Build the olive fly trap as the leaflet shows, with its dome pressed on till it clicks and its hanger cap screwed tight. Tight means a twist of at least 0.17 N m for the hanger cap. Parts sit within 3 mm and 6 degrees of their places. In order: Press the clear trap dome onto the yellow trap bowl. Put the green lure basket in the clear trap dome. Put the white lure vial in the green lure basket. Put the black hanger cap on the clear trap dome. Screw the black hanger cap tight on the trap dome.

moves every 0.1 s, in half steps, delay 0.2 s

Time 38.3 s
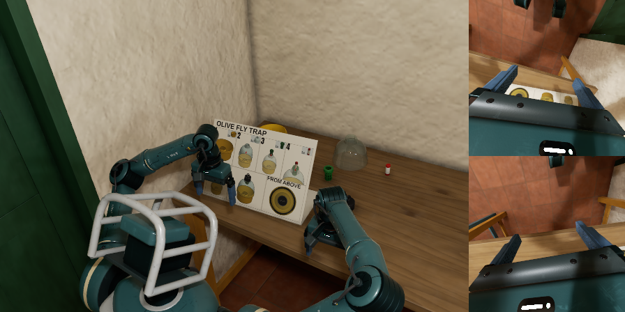C534 R536734451500600500415499552110e542675376 L459714500500600500415500553110e392692511

hold
L508500491e505492496
L520500474e513478487
L536500455e523458474
L549498439e529444462
L556498432e535434450
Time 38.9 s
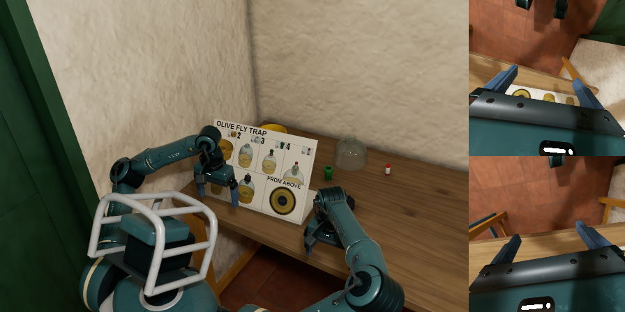C534 R536734451500600500415500552110e542675376 L463714494500600500415500553110e394688508

L557500430e543446451
L549500439e546470465
L539500452
L524500469
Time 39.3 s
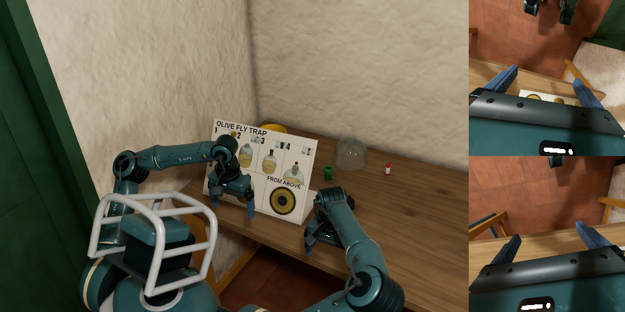C534 R536734450500600500415500552110e542675376 L473714482500600500415499553110e401678500

L510500487
hold
hold
hold
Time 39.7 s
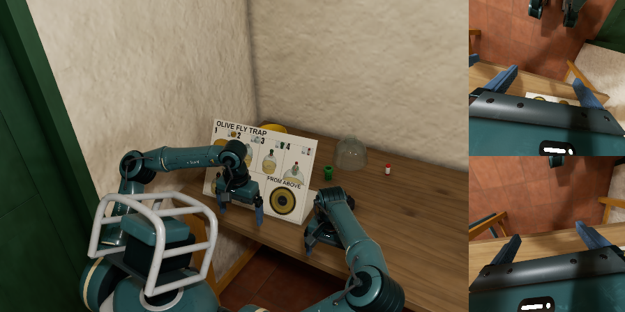C534 R536734451500600500415500552110e542675376 L478714476500600500415500552110e407676497

hold
R500496500 L500496500
R500488500e500488500 L500488500e499486498
R500476500e500474500 L500476500e499474498
R500466500e500464500 L500464500e498464501
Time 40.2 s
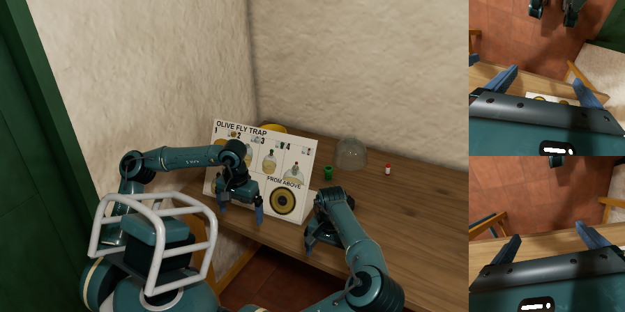C534 R536734451500600500415499552110e542675376 L478714476500600500415500553110e407676497

R500456500e500460500 L500456500e500460500
R500446500e497456500 L500448500e500456497
R500452500e497458500 L500452500e500456497
R500458500e500458500 L500458500e500458500
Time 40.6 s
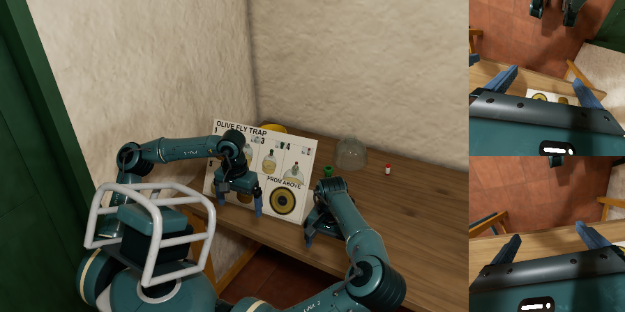C534 R536723451500600500415499552110e541665376 L478704476500600500415500553110e407667496

R500460500e500458500 L500460500e500458500
R500460500e500458500 L500458500e500458500
R499458498e500458500 L500458500e500458500
R500458500e500458500 L500458500e500458500
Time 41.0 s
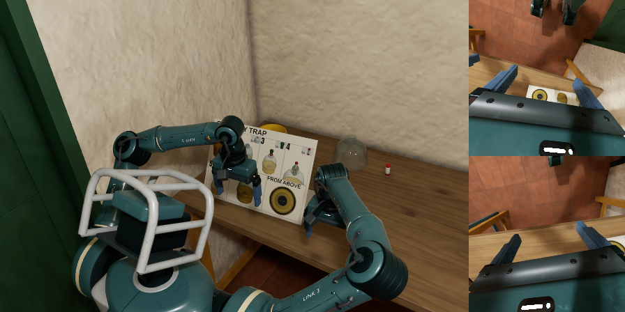C534 R536715451500600500415499552110e541658376 L478696476500600500415500553110e407660496

R500460500e500460500 L500462500e498460501
R500460500e500460500 L500460500e500460500
R500460500e500460500 L500460500e500460500
R500460500e500460500 L500460500e500460500
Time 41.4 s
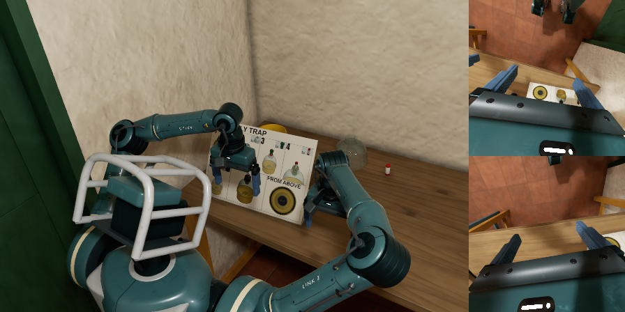C534 R536705450500600500415499552110e541647376 L478685476500600500415500553110e407648496

R500460500e500460500 L500460500e500460500
R500462500e500460500 L500460500e500460500
R500462500e500460500 L500460500e498460501
R500462500e500460500 L500462500e498460501
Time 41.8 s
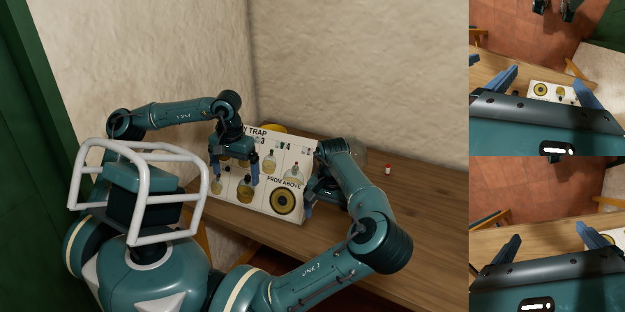C534 R536697451500600500415499552110e541639376 L478677476500600500415500553110e407640496

R500466500e503462500 L500468500e500462503
R500476500e503466500 L500476500e498466504
R500488500 L500488500e498482504
hold
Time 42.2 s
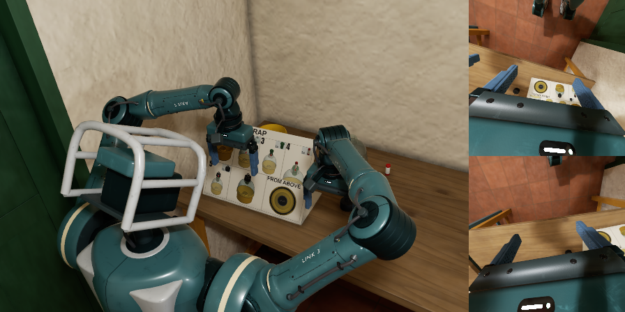C534 R536690450500600500415499552110e542632376 L477670476500600500415500553110e407633496

hold
hold
hold
hold
B501499503
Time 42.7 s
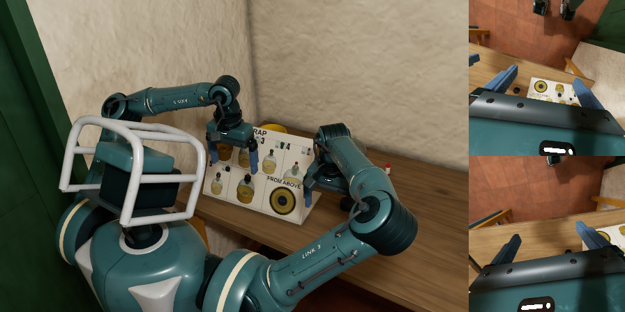C534 R536689450500600500415499552110e542630376 L477669476500600500415500552110e407631497

B503498509
B506496518
B509494527
B512493535
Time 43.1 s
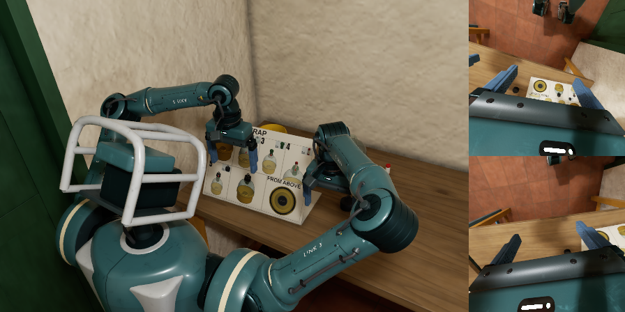C534 R536689453500600500414499550110e543630377 L477669477500600500414500551110e406631497

B515491543
B517490551
B520489558
B522488563
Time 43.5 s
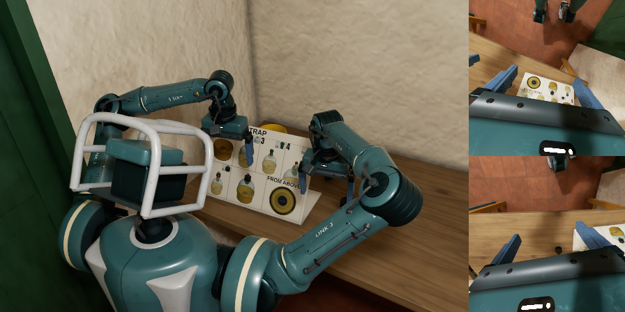C534 R535689468500600500408500540110e549630392 L474669485500600500409500541110e402631497

B524486568
B525485573
B526485577
B527485580
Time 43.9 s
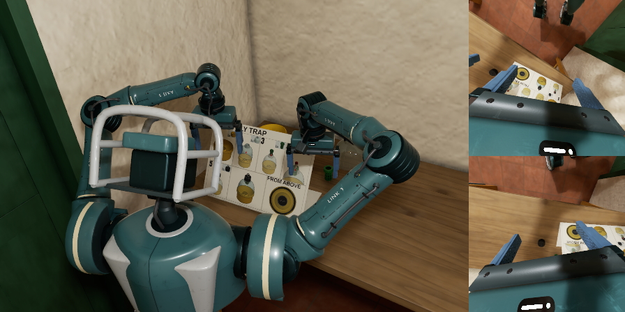C534 R528689497500600500402500519110e560630429 L465669500500600500402500520110e391631495

B528484581
B529484583
B529484583
B529484582
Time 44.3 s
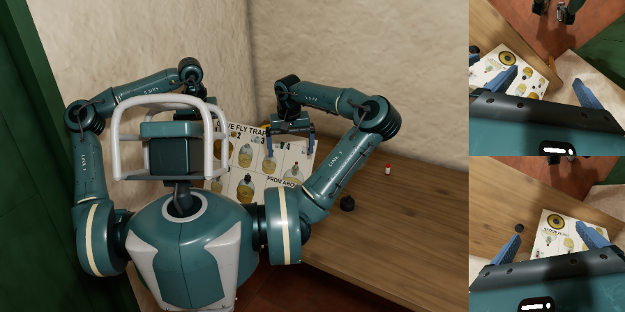C534 R513689525500600500400500494110e560630467 L451669514500600500400500495110e381631490

B528485581
B527485578
B525486574
B524486569
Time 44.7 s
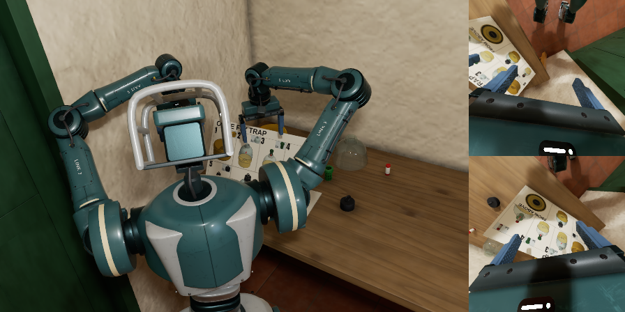C534 R492689550500600500404500471110e552630505 L434669523500600500404500471110e372631484

B522487564
B520488559
B518490552
B515491545
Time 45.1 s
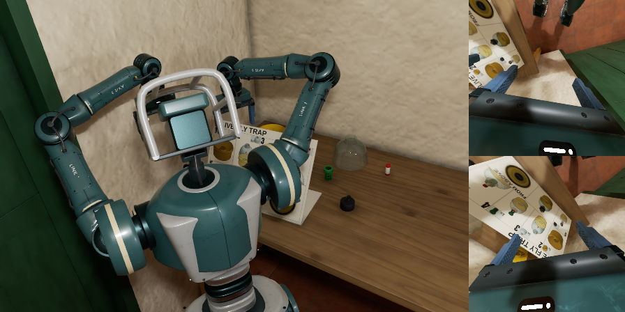C534 R471689565500600500412500452110e539630533 L420669528500600500412500453110e366631477

B512492537
B509494528
B507496520
B504498512
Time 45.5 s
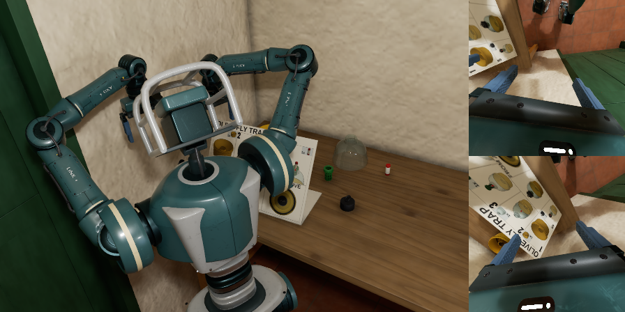C534 R458689572500600500418500443110e528630548 L411669529500600500418500443110e364631473

hold
hold
hold
hold
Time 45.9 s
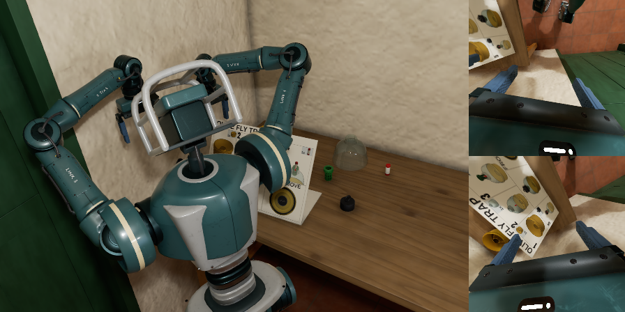C534 R455689573500600500419500441110e526630550 L409669529500600500419500441110e363631472

hold
E495500
E476501
E445501
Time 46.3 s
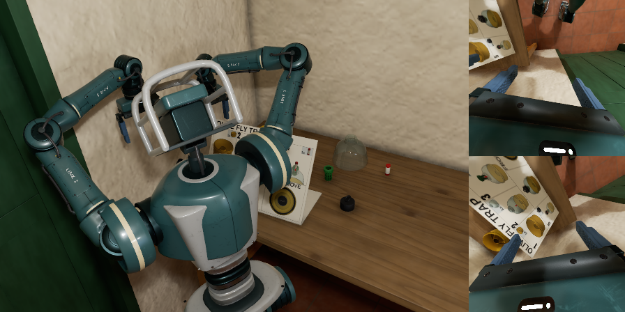C534 R455689573500600500419499441110e526630550 L409669529500600500419500441110e363631472

E410502
E382502
E365503
E363503
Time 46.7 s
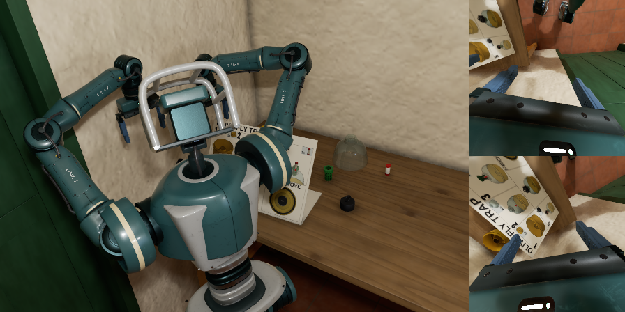C534 R455689573500600500419499441110e526630550 L409669529500600500419500441110e363631472

E374503
E401502
E437501
hold
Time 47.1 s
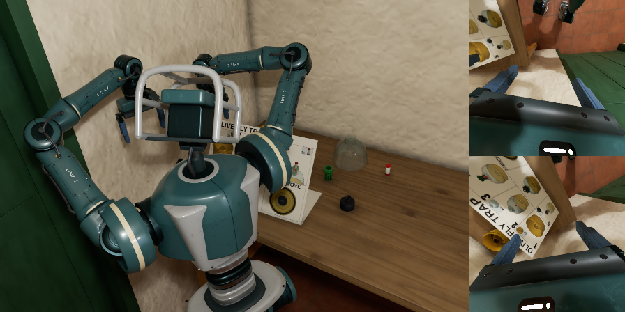C534 R455689573500600500419499441110e526630550 L409669529500600500419500441110e363631472

hold
hold
hold
hold
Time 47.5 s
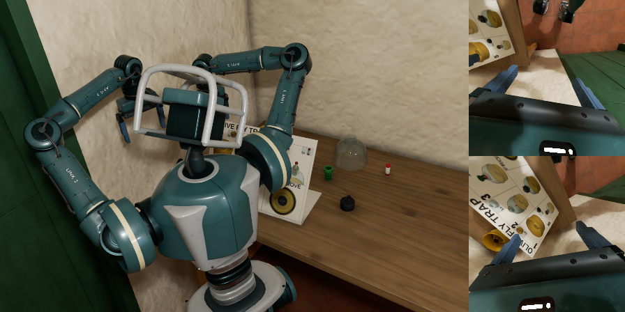C534 R455689573500600500419499441110e526630550 L409669529500600500419500441110e363631472

hold
R529500508500502500460
R561500519501508502460
R588498528504518503460
R601498533505528502500
R605498533508534503500
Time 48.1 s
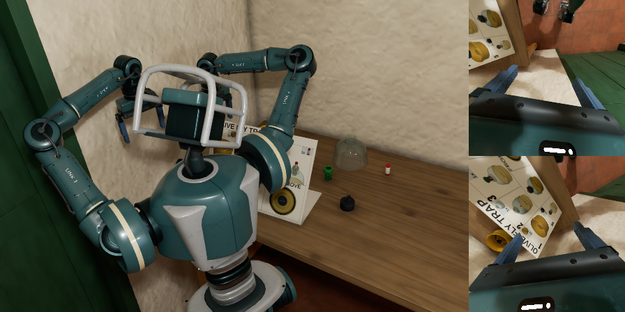C534 R461689575499600500418499443097e532632550 L409669529500600500419500441110e363631472

R606500534508536503500
R609502535507538501500
R604504534509538500500
R571504523506526499500
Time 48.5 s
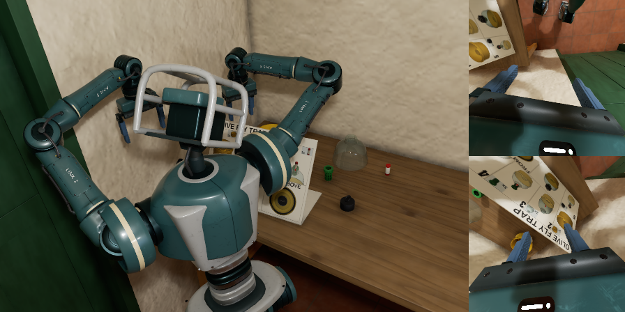C534 R486689583496600506406499467066e555651544 L409669529500600500419500441110e363631472

R539502512504514498500
R526502507503510496500
R524502508501510497500
R524504508502508499500
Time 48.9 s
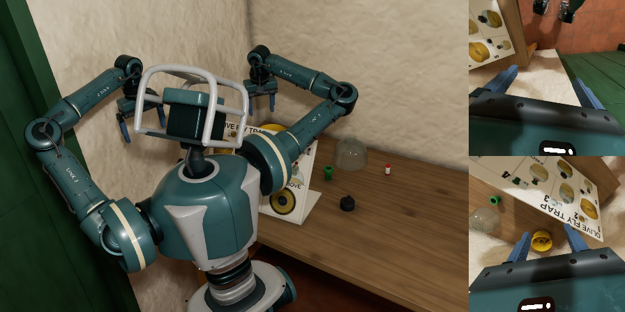C534 R500690587497599510402499483066e560663544 L409669529500600500419500441110e363631472

R526504507502508499500
R523502506502508499500
R521502507502508499500e504528503
R521504507502508499500e511508490
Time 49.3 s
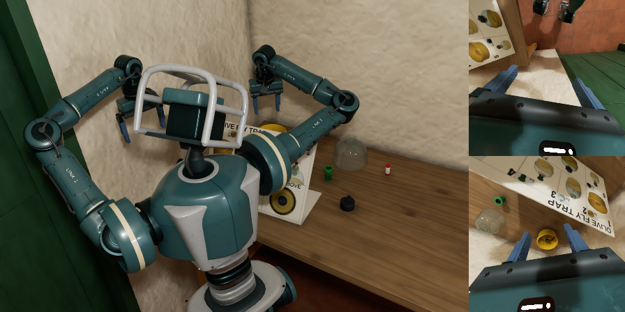C534 R505691589498599511401500489066e560673546 L409669529500600500419500441110e363631472

R542508513504516500500e527468455
R573516522504526500500e540438422
R596524526506532499500e536438415
R602530530509536500500e526458427
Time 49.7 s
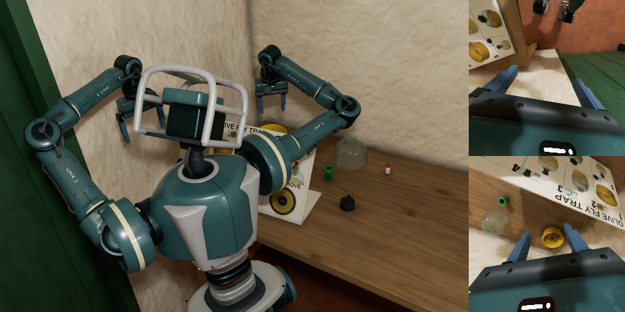C534 R510692591499599513400500496066e563671542 L409669529500600500419500441110e363631472

R603536532508538498500
R603542532510538497500
R601546528509538496500
R598548527509538496500
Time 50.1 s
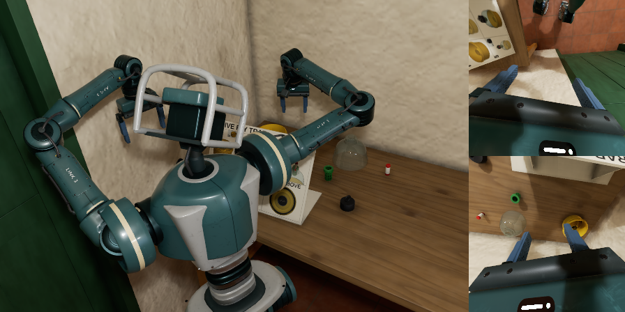C534 R531698597504598518403500523066e569661526 L409669529500600500419500441110e363631472

R596552528507536496500
R595556529506536495500
R594556527508538494500
R594558527508538494500
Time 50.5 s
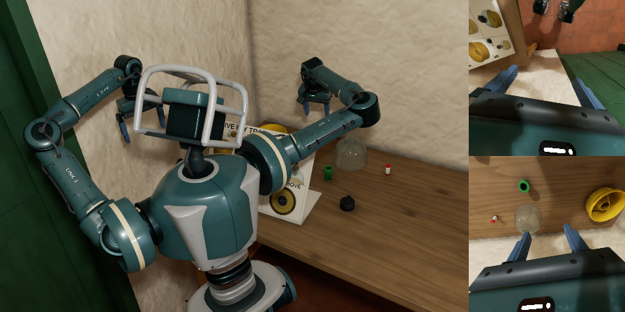C534 R552709604511597522413499549066e570659520 L409669529500600500419500441110e363631472

R594560527506536495500
R588562525505534493500
R576564523505528493500
R555564517503518496500e495526527
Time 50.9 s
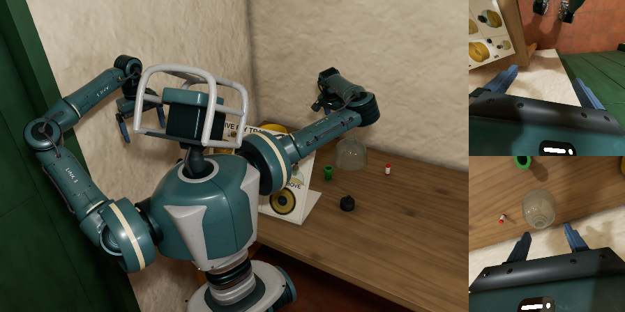C534 R576723610522595521432500573066e570661525 L409669529500600500419500441110e363631472

R532550511501508497500e498526519
R512524505e498512510
hold
R497500499
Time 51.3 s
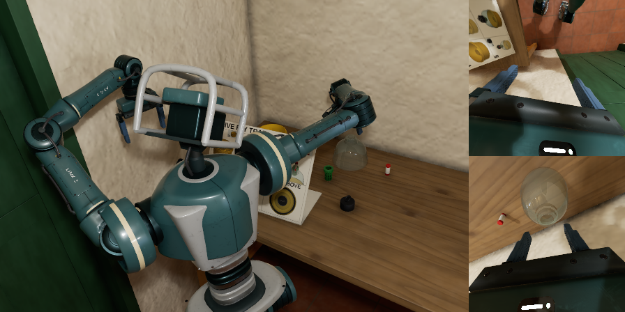C534 R586734613527594520441500581066e569665529 L409669529500600500419500441110e363631472

hold
R498510501
R496526502
R496536504
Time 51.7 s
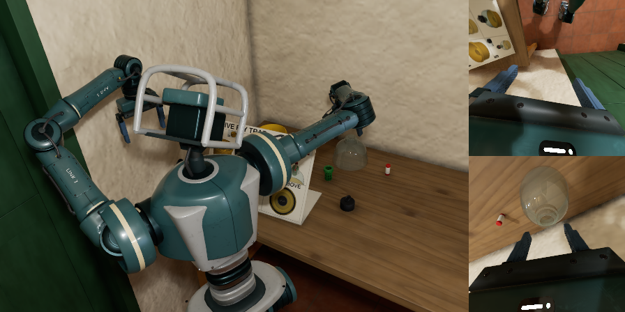C534 R586735613528594520441500580066e569665529 L409669529500600500419500441110e363631472

R496536504
R496526502
hold
R498502501
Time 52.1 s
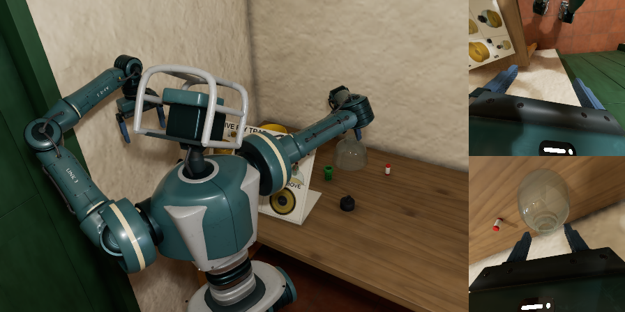C534 R585742614528594520441501580066e568667531 L409669529500600500419500441110e363631472

R498500501501500502465
hold
hold
hold
